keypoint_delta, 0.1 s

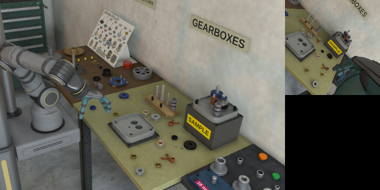R -130 635 932, 0 100 0, 84 0 54, 81, tips 13 -10 103, 18 89 104, 3 90 105. Base. Camera 947, 3 51 86, 100 -6 0

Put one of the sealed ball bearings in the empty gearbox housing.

R500502500500500500500500500 B500500500
